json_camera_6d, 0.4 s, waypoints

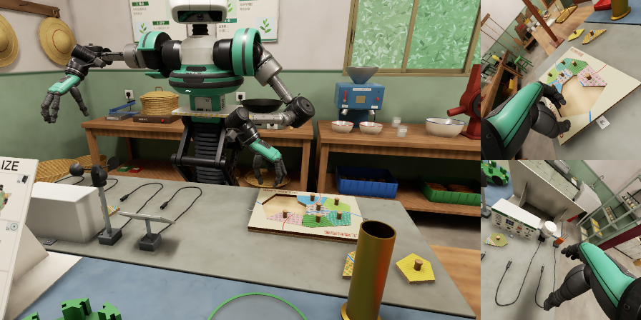R -578 -149 934, 1 94 34, -46 31 -83, 96, tips 15 -12 123, 21 106 124, 4 106 125, -13 107 122, -28 104 102. L 88 68 875, 3 94 35, -94 -9 32, 32, tips 15 -23 124, 24 -70 126, 7 -70 126, -10 -40 66, -21 -39 60. Base. Camera 445, -1 -94 -35
{"right": {"position": [-0.578, -0.149, 0.934], "rotation": [0.886, 0.150, -0.440, -0.464, 0.305, -0.831], "gripper": 0.096, "thumb": [0.015, -0.012, 0.123], "index": [0.021, 0.106, 0.124], "middle": [0.004, 0.106, 0.125], "ring": [-0.013, 0.107, 0.122], "little": [-0.028, 0.104, 0.102]}, "left": {"position": [0.088, 0.068, 0.875], "rotation": [-0.330, 0.340, -0.880, -0.943, -0.090, 0.319], "gripper": 0.032, "thumb": [0.015, -0.023, 0.124], "index": [0.024, -0.070, 0.126], "middle": [0.007, -0.070, 0.126], "ring": [-0.010, -0.040, 0.066], "little": [-0.021, -0.039, 0.060]}, "base": [0.000, 0.000, 0.000]}

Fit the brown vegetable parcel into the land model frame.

{"right": {"position": [-0.578, -0.149, 0.933], "rotation": [0.886, 0.150, -0.440, -0.464, 0.305, -0.831], "gripper": 0.096, "thumb": [0.015, -0.012, 0.123], "index": [0.021, 0.106, 0.124], "middle": [0.004, 0.106, 0.125], "ring": [-0.013, 0.107, 0.122], "little": [-0.028, 0.104, 0.102]}, "left": {"position": [-0.061, 0.069, 0.877], "rotation": [-0.664, 0.267, -0.698, -0.747, -0.222, 0.626], "gripper": 0.032, "thumb": [0.015, -0.023, 0.124], "index": [0.024, -0.070, 0.126], "middle": [0.007, -0.070, 0.126], "ring": [-0.010, -0.040, 0.066], "little": [-0.021, -0.039, 0.059]}, "base": [0.000, 0.000, 0.000]}
